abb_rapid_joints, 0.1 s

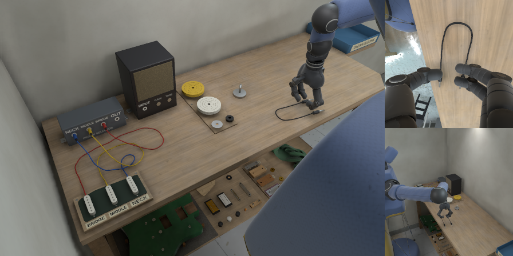R joints 123 57 -130 134 -75 2 165, 536 -369 61, 0 -10 -99, 100 -5 0, 24, tips 0 -24 158, 15 22 160, -15 23 160. Torso joints 653. Base. Camera -82 425 821, 64 -30 -71, -43 -90 0
MoveAbsJ [122.7,57.0,-130.3,134.4,-75.3,2.1,164.7], vmax, fine, tool0;
g_MoveTo 24.2;
Set_thumb [0.0,-24.4,158.4];
Set_index [15.2,22.2,160.5];
Set_middle [-15.2,22.5,160.1];
Set_torso [652.6];
Set_base [0.0,0.0,0.0];

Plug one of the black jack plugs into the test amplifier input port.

MoveAbsJ [122.6,56.8,-130.3,134.3,-75.4,2.1,164.7], vmax, fine, tool0;
g_MoveTo 24.1;
Set_thumb [0.0,-24.3,158.4];
Set_index [15.2,22.3,160.4];
Set_middle [-15.2,22.7,160.2];
Set_base [0.1,0.1,-3.0];
